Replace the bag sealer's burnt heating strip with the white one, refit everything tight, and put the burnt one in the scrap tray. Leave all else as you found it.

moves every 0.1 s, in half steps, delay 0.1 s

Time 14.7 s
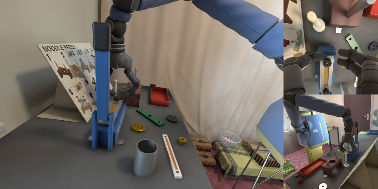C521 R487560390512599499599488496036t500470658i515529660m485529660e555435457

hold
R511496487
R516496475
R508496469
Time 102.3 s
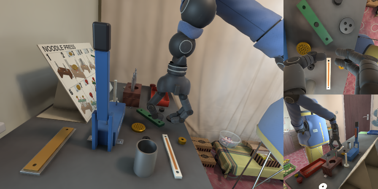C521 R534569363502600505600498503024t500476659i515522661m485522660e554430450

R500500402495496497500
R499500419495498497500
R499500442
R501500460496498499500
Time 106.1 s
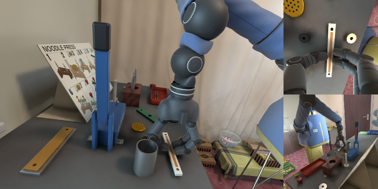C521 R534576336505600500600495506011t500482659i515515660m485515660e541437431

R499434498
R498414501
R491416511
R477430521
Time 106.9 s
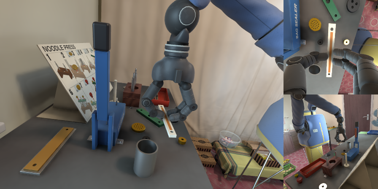C521 R523554347505600500600495504011t500482659i515515660m485515660e554424442

R412498557500506500500e503512524
R408498548501506502500e496512509
R404500537502506501500e488512495
R405498530502506501500e483512484
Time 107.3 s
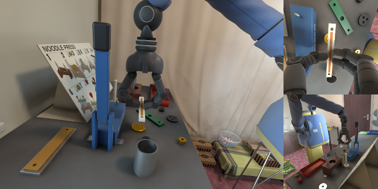C521 R504554359505600499600495500011t500482659i515515660m485515660e553427445

R413498522e482512480
R428498516501504502500e485510481
R449498510m500495498e487508485
R469496507e489508491
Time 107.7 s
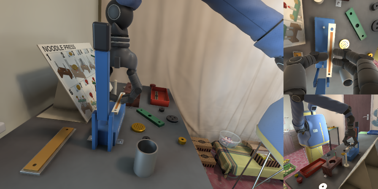C521 R488554364506600499600494497011t500482659i515515660m485515660e551428442

R486498502
hold
hold
R501496496501500502500
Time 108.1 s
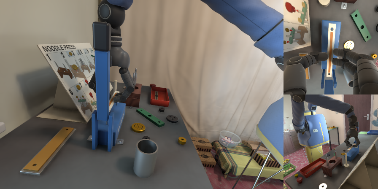C521 R483554365505600499600495496011t500482659i515515660m485515660e550429441

R501498498
R503504497
R503510497502502499500
R503510497
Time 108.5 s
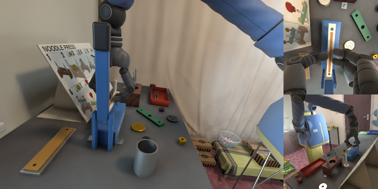C521 R483555365505600500600495496011t500482659i515515660m485515660e549429441

R501508498
R501506498
R501506498
R501508498
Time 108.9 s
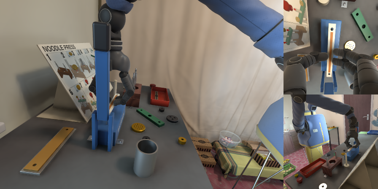C521 R483557365505600500600495495011t500482659i515515660m485515660e549430440

R501508498
R501512498
R502516499
R502520499
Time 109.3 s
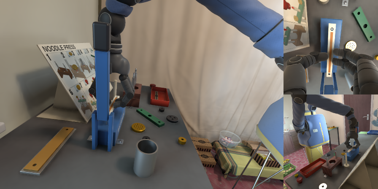C521 R483559365505600500600495496011t500482659i515515660m485515660e548432441

R501518498
R501518498
R501516498
R501512498i500492495m500495498
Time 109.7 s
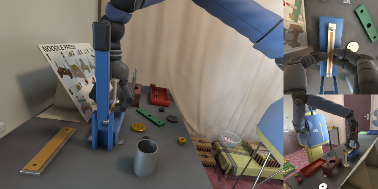C521 R483564365505600500600495496011t500482659i515515660m485515660e546435441

R501506498t500506497i500494497m500496499
Rt500502499i500498499m500499500
Rt500499500i500501500m500501500
Rt500498500i500502500m500503500
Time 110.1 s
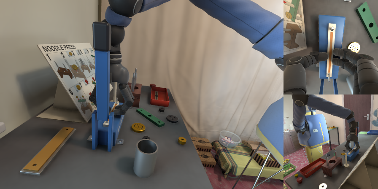C521 R484566365505600500600495495011t500482659i515515660m485515661e545436441

Rt500496500i500504500m500504500
Rt500494500i500508500m500507500
Ri500506500
Rt500498500
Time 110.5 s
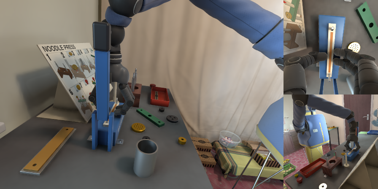C521 R484566365505600500600495495021t500477659i515520660m485520660e545436441

hold
hold
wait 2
R499480498
R497462497t500497500i500503500m500503500e511478495
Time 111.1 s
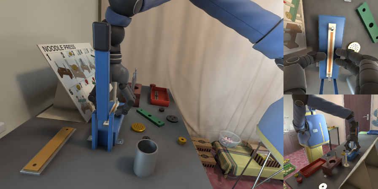C521 R484566365505600500600495495024t500476659i515522661m485522661e546436441

R485446492t500494500i500506500m500506500
R467446486t500495500
R439462475500500500500
R418482467
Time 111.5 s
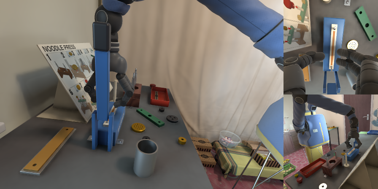C521 R478556363505600500600495495034t500471659i515527661m485528661e546431435

R404494462501500502500
R401498459e460522414
R408498451e462524407
R419496439501500504500
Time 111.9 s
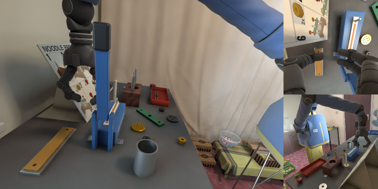C521 R460555356505600500600495495035t500471659i515528661m485528661e540434422

R446498426
R473502418
R493518423
R503534435499498504500
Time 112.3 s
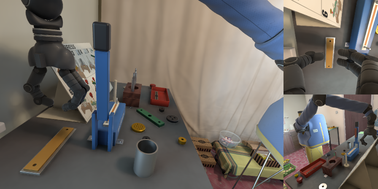C521 R448555340504600500600496495035t500471659i515528661m485528661e533440400

R503550458
R503558481
R502550493
R503532497
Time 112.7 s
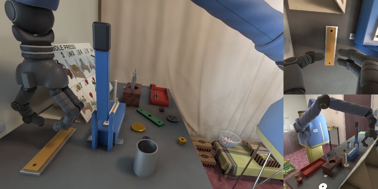C521 R448566332503600500600497496035t500471659i515528661m485528661e529447398

R502514499
hold
hold
hold
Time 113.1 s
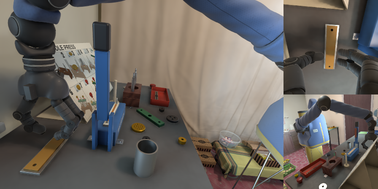C521 R448570332503600500600497496035t500471659i515528661m485528661e529448399

hold
hold
R504498499
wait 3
R502512499
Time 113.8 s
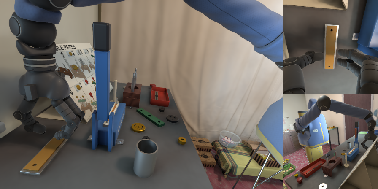C521 R448570332503600500600497496035t500471659i515528661m485528661e529448399

R502524499
R499534498e491522490
R499534498
R501528498
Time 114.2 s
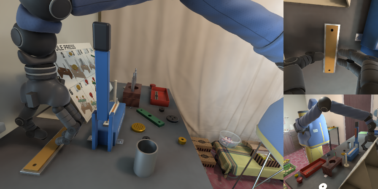C521 R448575332503600500600497496035t500471659i515528661m485528661e528450399

R502518499
R502508499
hold
hold
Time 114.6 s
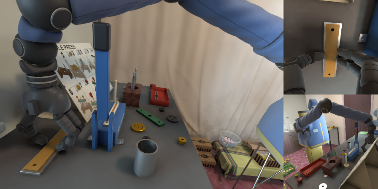C521 R448579333503600500600497496035t500471659i515528661m485528661e527453399

Rt500506500i500495500m500495500
Rt500507500
Ri500494500m500494500
Ri500494500m500494500
Rt500499499i500498499m500498499
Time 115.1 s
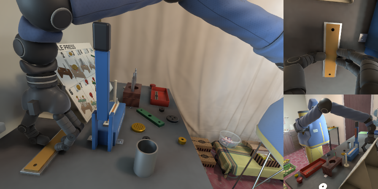C521 R448579333503600500600497496026t500476659i515524661m485524661e527453399

Rt500502497i500496497m500497497
Rt500506496i500495497m500495497
R501498498t500507496
Rt500508497i500494498m500494498
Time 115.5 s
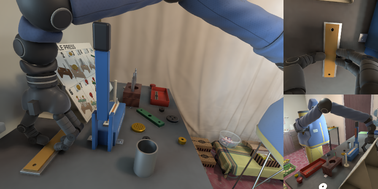C521 R448579333503600500600497496026t500474659i515523660m485523660e527453399

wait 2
R502494499
R502490499
R501482498
R501476498
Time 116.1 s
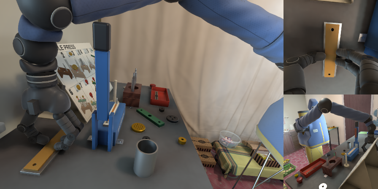C521 R448578332503600500600497496026t500475659i515523661m485523660e527452399

R502468499
R502458499
R500436500
R501416498
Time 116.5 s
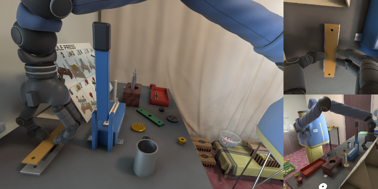C521 R448571332502600500600498496026t500475659i515523661m485523660e529447399

R502406501
R507412511
R514430529
R523452547
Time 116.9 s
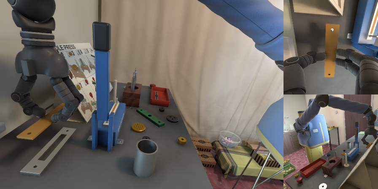C521 R449555333502600500600498496026t500475659i515523661m485523660e533439399

R533474568e521474561
R540488584e525476576
R546496591
R550498590
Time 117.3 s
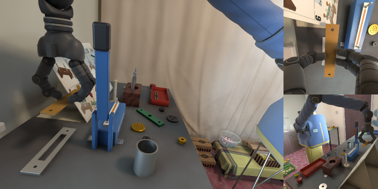C521 R456548350502600500600498496026t500475659i515523661m485523660e540431418

R557496580
R567496562501500498500
R578498535
R581500509e525490545
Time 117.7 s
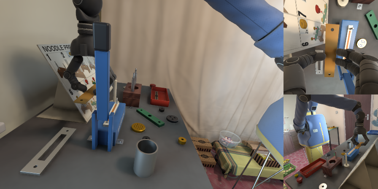C521 R469548365502600500600498496026t500475659i515523661m485523660e548428436

R571510495e517496531
R554522491
R533528493
R515524494
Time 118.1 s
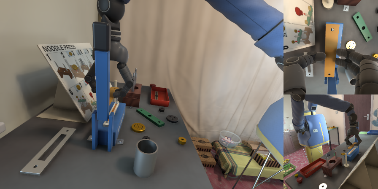C521 R482552365502600500600498496026t500475659i515523661m485523660e551428441

R505512496
hold
hold
hold
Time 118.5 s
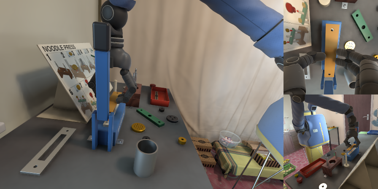C521 R483555365503600500600497496026t500475659i515523661m485523660e550429442

hold
hold
R501498496
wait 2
R499498498
